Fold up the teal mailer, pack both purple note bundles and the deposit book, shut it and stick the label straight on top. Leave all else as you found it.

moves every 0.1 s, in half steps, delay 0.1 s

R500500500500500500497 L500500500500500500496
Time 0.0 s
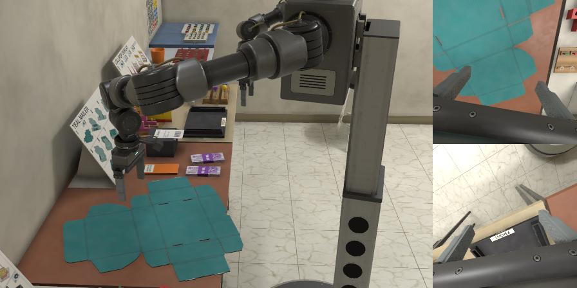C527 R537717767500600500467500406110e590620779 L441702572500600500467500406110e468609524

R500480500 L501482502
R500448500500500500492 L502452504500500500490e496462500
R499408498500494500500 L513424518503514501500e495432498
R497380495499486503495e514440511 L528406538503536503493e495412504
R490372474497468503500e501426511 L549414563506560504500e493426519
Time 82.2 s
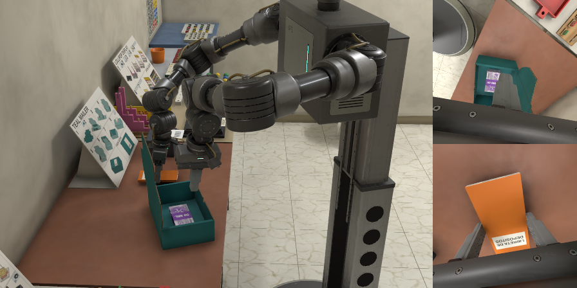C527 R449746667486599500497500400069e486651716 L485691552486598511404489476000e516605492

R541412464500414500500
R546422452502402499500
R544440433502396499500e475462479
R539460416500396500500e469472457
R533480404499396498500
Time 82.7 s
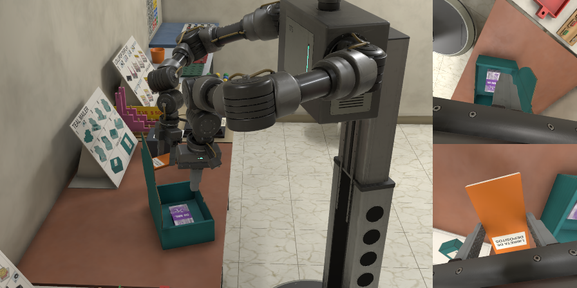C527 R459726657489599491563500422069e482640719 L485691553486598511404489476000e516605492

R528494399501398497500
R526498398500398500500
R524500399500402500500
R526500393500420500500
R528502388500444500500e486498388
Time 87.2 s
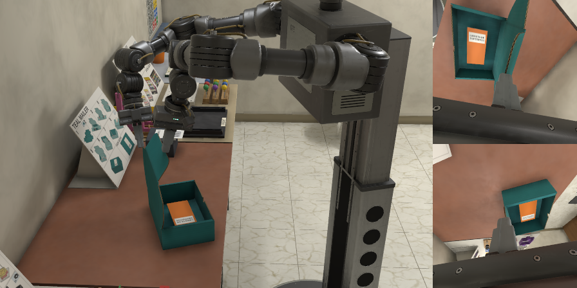C527 R439707645516586452597496525000e476628711 L465683590472596502407473476000e497594534

L518566501497500512500e492538517
L511558499497500512500
L508548498498500510500
L503506497498500501500
L498460496500500491500
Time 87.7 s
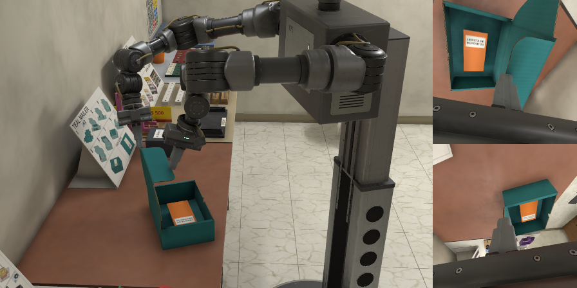C527 R439707645516586452597495525000e476628711 L468696590463593499410464477000e496604537

L484422494504500485500
L477410484507500481500
L489424452511500486500
L512452420514502491500e538472390
L523486397523502492500e554500359
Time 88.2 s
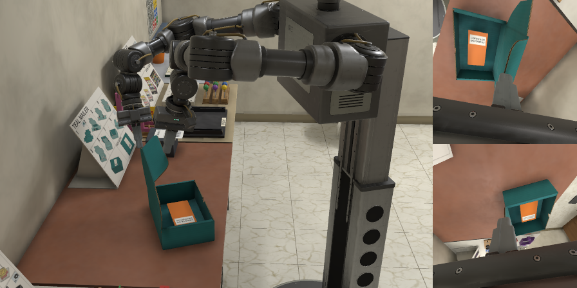C527 R438707645516586452597495525000e476628711 L465679584473596504406475476000e499593529

L523510388530502488500
L518530391534502487500
L511544396534504487500
L499560408532504488500
L489572419533504489500
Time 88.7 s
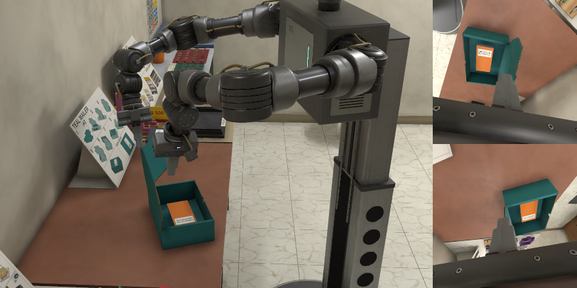C527 R438707645516587453597495525000e476628711 L469685558484594529404491474000e515601494

L481584439533502489500
L477588455529502491500
L477578478519502493500e492554510
L482562495e484536518
L489532505
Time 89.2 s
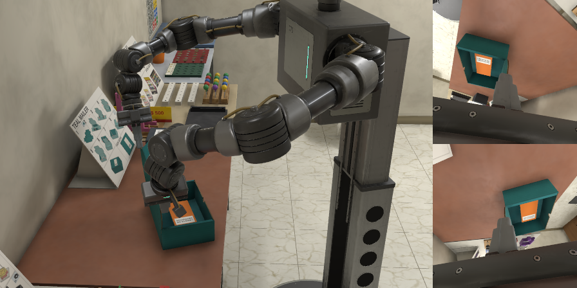C527 R438707645516587453597495525000e476629711 L464704546492586550403505476000e522618486

L497512503
hold
hold
hold
R502502486 L497500512
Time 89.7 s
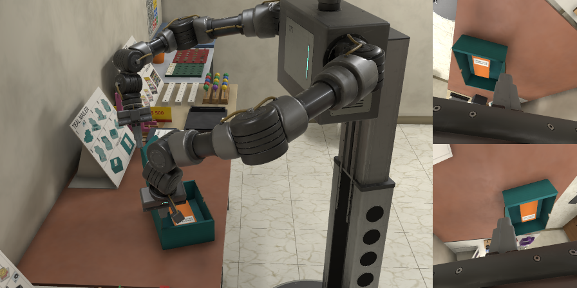C527 R438707645516586453597495525000e476629711 L464707546492586550403505476000e521620487

R505502473 L494500525500498500500
R508500470 L494500529
R507498477 L497500521
R511498486 L503500516
R517498490 L512498516
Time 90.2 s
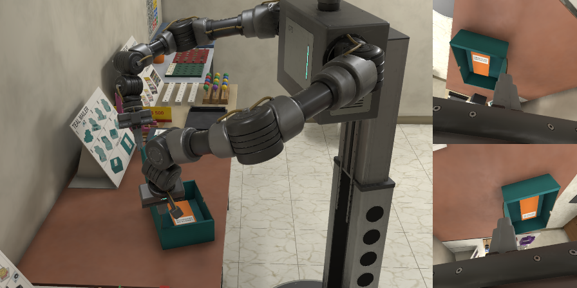C527 R439707640516587453597495524000e475629709 L463708551491587549403505475000e519621489

R526498490 L519496522
R531498490e506500517 L522496525
R539498489 L527496530
R543498484 L531496534
R546498481 L532496540
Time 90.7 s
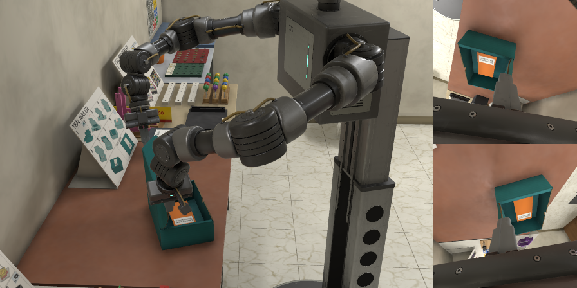C527 R446707640516587454597495524000e477629713 L468707554491587549404505474000e521621488

R545498477 L529496544
R542498472 L521496545
R539498465 L514498549
R530498460 L505498548
R522500457 L499498547e475500527
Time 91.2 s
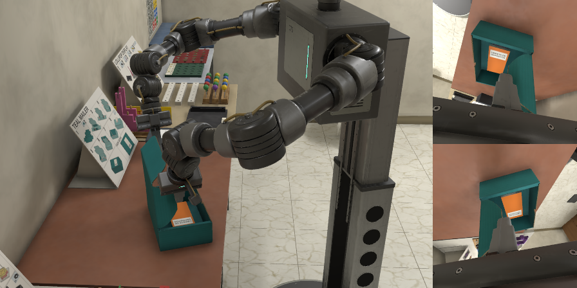C527 R456707633516587453597495525000e478632716 L474707565491587549403505475000e520623489

R518500457 L494498545
R515500460 L492500541
R507500462 L486500537
R500500471 L485500525
R495500504 L502500495
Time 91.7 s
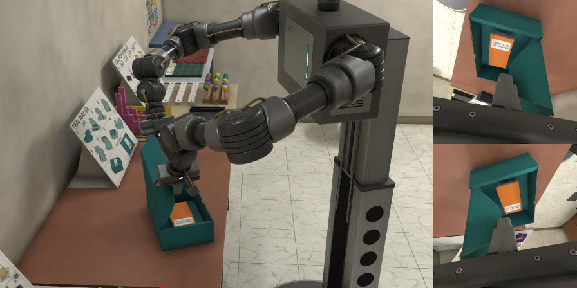C527 R459707623517587453597495525000e477634710 L472707575491586549403505475000e515624495

R494500545 L519500460
R484500571 L523500430
R475500575500496500522 L514500421499504503522
R457500559498484505500 L490500425498516505500
R441500534496470511540 L466500441498530510540e496476500
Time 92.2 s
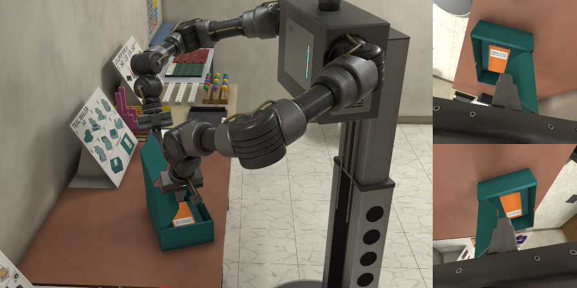C527 R455707635517586453596496527000e479633716 L474707563491586550403503477000e520623489

R426498497498462514540 L434500467497538512540
R423496472498462514540 L419496487495538513540
R447496471498474510540 L439496497495524509540
R479498488500490504535 L476498500498510505539
hold
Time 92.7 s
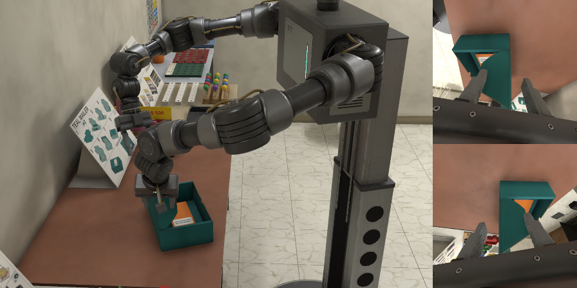C527 R440706634521587455586505551071e473627702 L460706557497587549400495502066e514618496

R504496500 L505496502
hold
hold
hold
R497502499 L497502499
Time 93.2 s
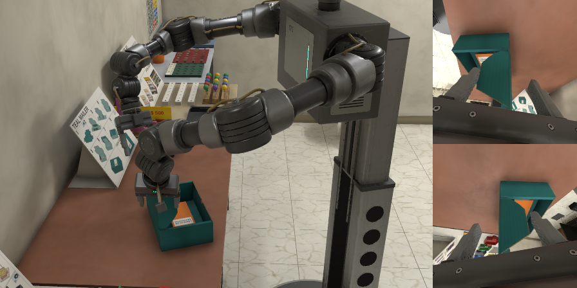C527 R440706634521587456586506551084e473627701 L461706557496587549400494503084e514618496

R500502500
L500500500
hold
hold
R501496473499492507500 L491496513497506508500
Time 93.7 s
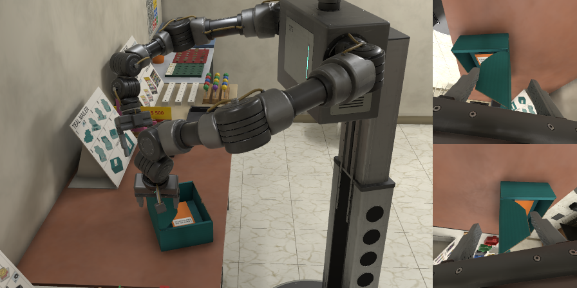C527 R440706634521587456586506551084e472627701 L460706557496587549400494503084e513618496

R503492450497484517500 L486492526494512516500
R518488448496486524500e502496510 L495488537492512521500
R530488464494494525500 L512488541493506523500
R533486472493500523500 L515486542493500523500
R526488470494502520492 L508488541494500520492
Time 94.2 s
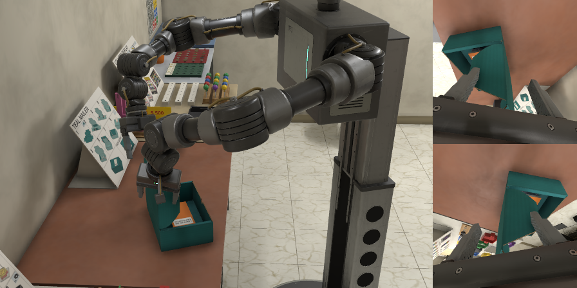C527 R444705624510588454580520557084e473627702 L460704564486588545403480510084e513617497

R515492471493500519500 L497492532496500520500
R506498475494500520476 L492498526496500520477e497498503
R510500489493500528500 L502502514493500528500
R521504502489500534500 L519504507492500535500
R532510512488500536500 L534510506491500537500
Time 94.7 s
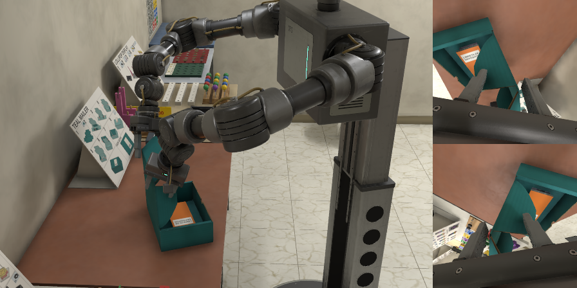C527 R447703619492586450574539555060e475630709 L460703570469586540409461512060e513617496

R539514513488500536500 L539514508491500537500
R542522509490500535500 L541522512491500537500
R543530511490500535500 L541530512491500537500
R547540511491500533500e551560549 L546538514493500532500
R552550513492500526500 L552548513495498527500
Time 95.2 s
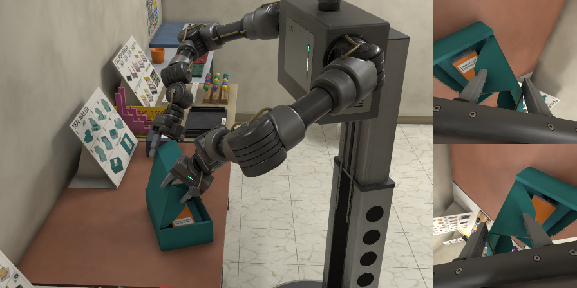C527 R457708622467575443557564551061e484640723 L470708573443575534425435516060e520628490

R550554512494500516500 L548552513497498517500e539582498
R545556512498500505500 L544556510
R535552510500500496500 L533550509500500496500
R526548508502500490500 L525546506504500489500
R515536504503500488500 L515534504503500488500
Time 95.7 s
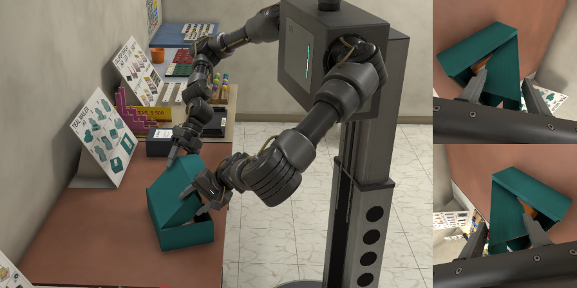C527 R468720625461571441552570549061e495653729 L481720575437571532430431517060e528646489

R510526502504500489500 L511524504504500489500
R504514500503500492500 L505512502501500493500
hold
hold
hold
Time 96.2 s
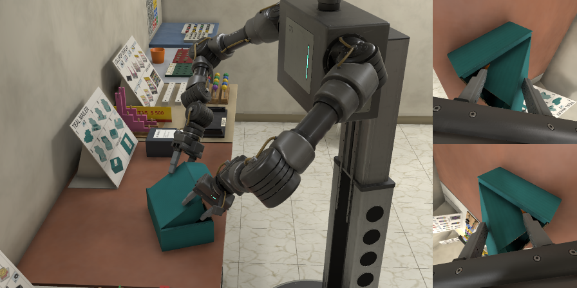C527 R469724626466574442557565550060e495654728 L483724576442574533426435516060e528647490

hold
hold
L501498502
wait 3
R495500513 L502500495
R485498525 L504500489
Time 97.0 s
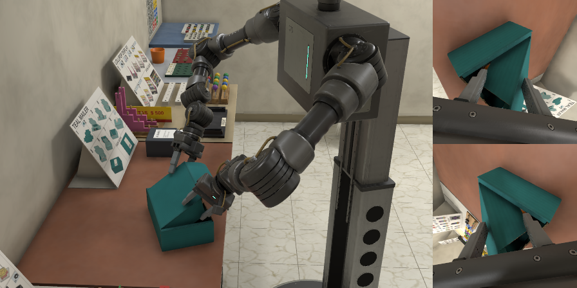C527 R469724626466574442557565550060e495654728 L483724576442574533426435516060e528647491

R462492522 L504500489
R440486508500502500486
R415484497503506492500e462466469
R406486486508514483469e446462445
R414490461513524472500e432468406
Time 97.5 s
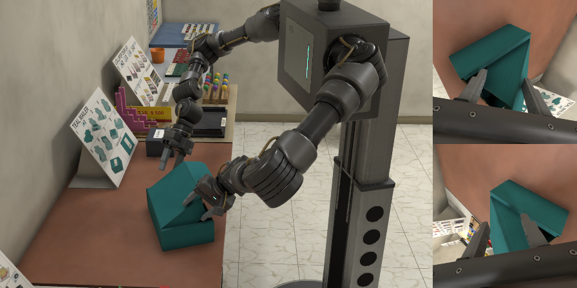C527 R458723629466575443559564550046e492649728 L483724574442574533426435516060e529646489

R433500432517532461479e427476364
R458510409519536456500e433480335
R478518400521536455485
R492534402521536455500
R499550412521532460500
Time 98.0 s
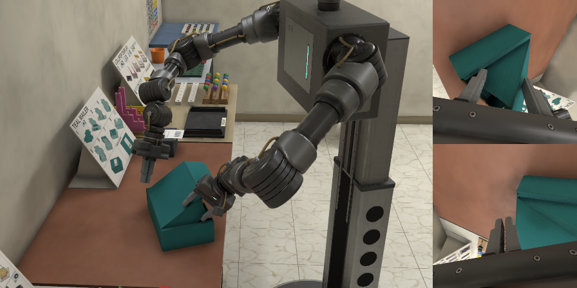C527 R443724612481590461586535538000e476643696 L483724574442574533426435516060e529646489

R505570438512522474500
R509582463 L502496499
R510580484502502499500 L509472491
R507564492 L520444486500500500496e504458474
R503534497 L532426498500494496500e476438491
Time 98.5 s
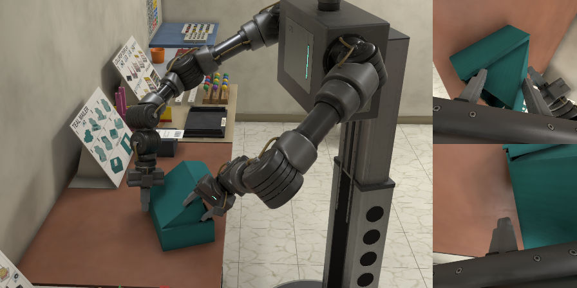C527 R445740598495596472596513525000e479649665 L484722573442574533426435516060e530645488

R502516499 L539422517499488489477
L532440536498482486500
L520466544497480484500
L515480548497480484500
L515484548495478485480
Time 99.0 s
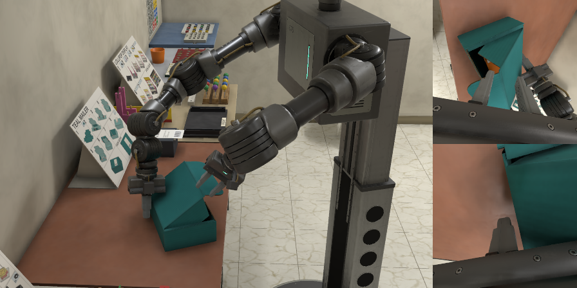C527 R445744597495596472596513526000e480651662 L492707578445579527420441508037e513627499

L516490559493474481500
L514496573494468478500
L513508586493464475483
L514520593494460472500
L513536580495466476500e501510616
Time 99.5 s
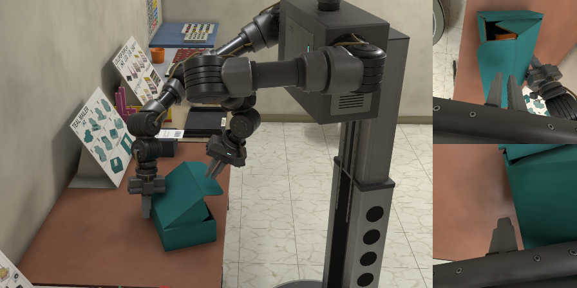C527 R445744597495596472596513526000e480651662 L496706594454588513411455490003e495609545

L505552555497480484500
L499548527498492492500
L498528510
hold
hold
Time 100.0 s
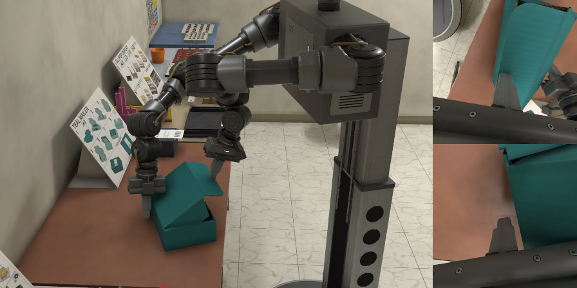C527 R445744597495596473596513526000e480651662 L497715606464593504409466476000e495615562

hold
R505502502499498503500 L502510504500498500500
R508502503499496503500 L503520505500496500500e504530505
R507504501 L497530503e506552489
L488530499
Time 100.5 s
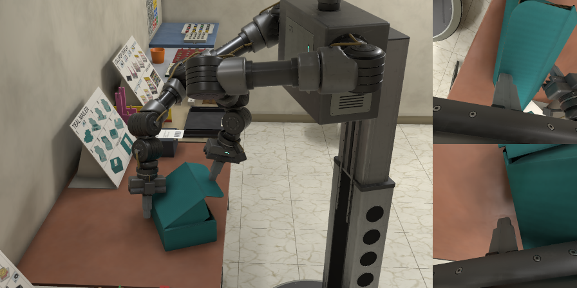C527 R446744597495596472595513527000e480651663 L497717607464593503409466475000e495617562

L482532495
R500502500498500501500 L477528493
L474524492
L472520491
L472516491
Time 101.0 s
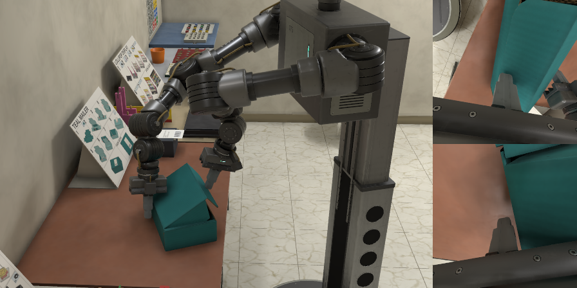C527 R446745597495596472595513527000e480652663 L494724606464593503409466474000e496626557

L472512491
L477508493
L482508495
R500506500 L492512497
R500512500 L497516499
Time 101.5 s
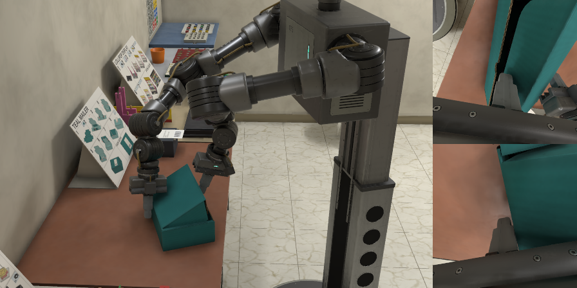C527 R446745597495596472595513527000e480652663 L488727605464593503409466475000e496627554

R500516500 L500518500
R501518502 L503516501e505524497
R501518502 L503516503e506528495
R501520502 L503514503e507530492
L500508500e505516496
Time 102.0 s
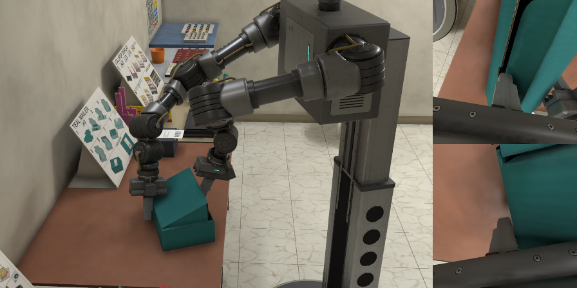C527 R446746597495596472595513527000e481653662 L489731605464593503409466474000e497632553

hold
L496500500
hold
hold
R500510500 L511472504
L521444508501500497500
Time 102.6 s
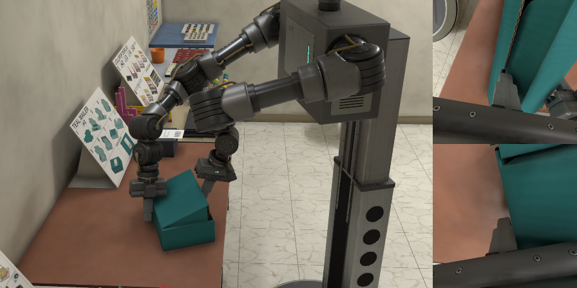C527 R446747597495596473595512527000e481653661 L490732605464593503409466474000e498634553

L503418503505500482500
L477418493511500466500
L457456489512502464500
R500506500 L458508491511502471500
R501482506 L475542494506502484500
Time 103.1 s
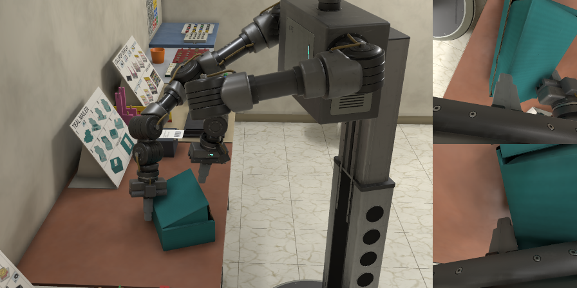C527 R446747597496596473595512527000e481653661 L488717605481598508405483473000e496623544

R503450516 L491552500e506532495
R505416531 L498564501500500500500e507538506
R503392545 L503556503
R500390566e470442597 L503542501
R495406586e480444604 L502528499
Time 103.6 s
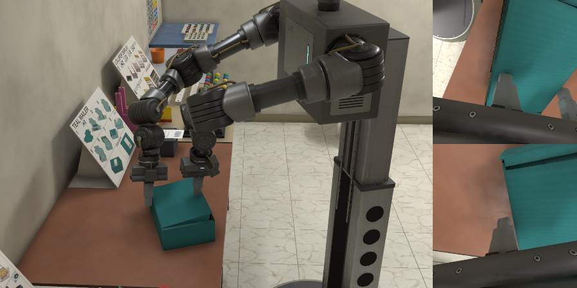C527 R447733603494596472595514527000e476647675 L485729604489599511404492474000e497631543

R491432610501504506500 L500520500
R486454628504510514500 L500516500
R488472636505514520500 L500510500
R494478635505516524500 L500498500
R509488635505516526500 L497474497500506500500
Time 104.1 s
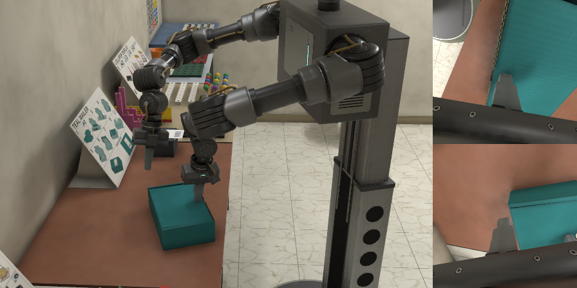C527 R445717630484595474595522522000e476638704 L486734604488599511404491474000e498635543

R523494632505516526510e554494623 L491450495498516501510
R539502627505516526508e562496617 L481440491496544500507
R549506625505516526514 L471444489491570500513
R555508624505516526500 L456454485489586501500
R556510622505516526514 L447466485488588499523e491440528
